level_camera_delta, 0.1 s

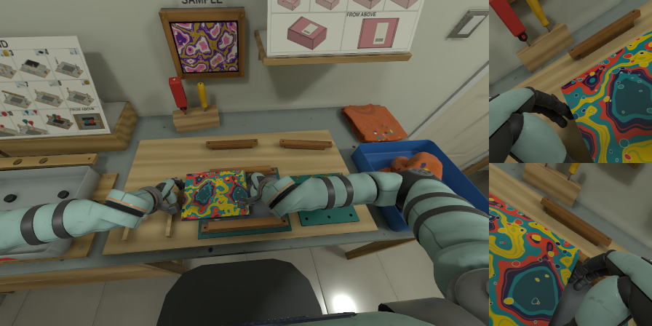R 22 516 255, -27 96 -2, -3 1 100, 62, tips 13 2 104, 18 76 105, 4 76 105. L -189 515 236, 28 96 3, 14 -2 -99, 62, tips 13 -2 104, 18 -76 105, 3 -76 105. Base. Camera 579, 1 81 58, 100 -1 0

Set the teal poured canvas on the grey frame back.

R499500500500500500499t501501500i500499500m500500500 L499500500500500500501t501500500i500500501m500500500 B500500500
